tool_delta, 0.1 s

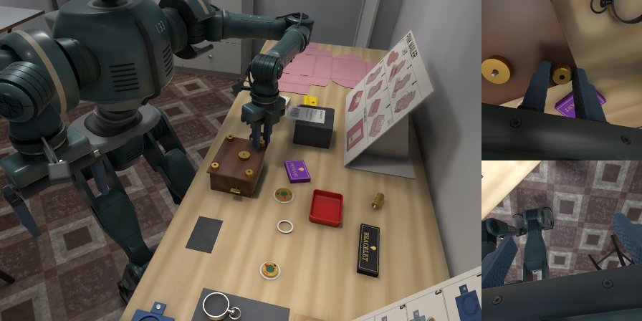R -272 427 397, 0 100 0, -64 0 -77, 110. L 65 562 770, 0 100 0, 78 0 62, 27. Base. Camera 646, 1 63 77, 100 -2 0

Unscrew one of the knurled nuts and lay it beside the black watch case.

R500500500 L500500500500500489483 B500500500
